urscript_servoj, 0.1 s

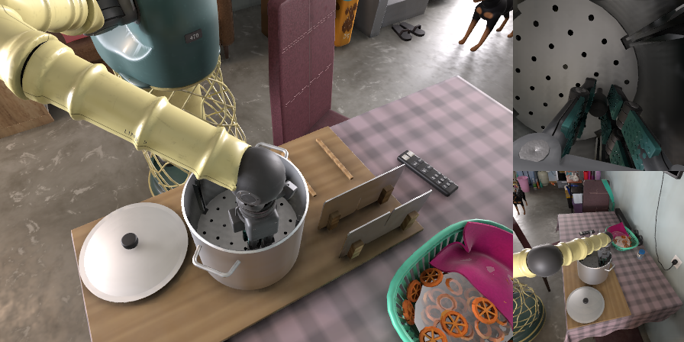R joints 124 34 40 88 -56 -67 -36, 827 -265 126, -5 2 -100, 94 -35 -6, 19. Torso joints 592. Camera 1077 -457 755, -49 38 -79, 64 77 -2
servoj([2.1590, 0.5978, 0.7003, 1.5370, -0.9733, -1.1691, -0.6353])
rq_move(212)
set_torso([0.592])

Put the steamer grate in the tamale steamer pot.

servoj([2.1465, 0.5971, 0.7004, 1.5359, -0.9753, -1.1611, -0.6352])
rq_move(254)
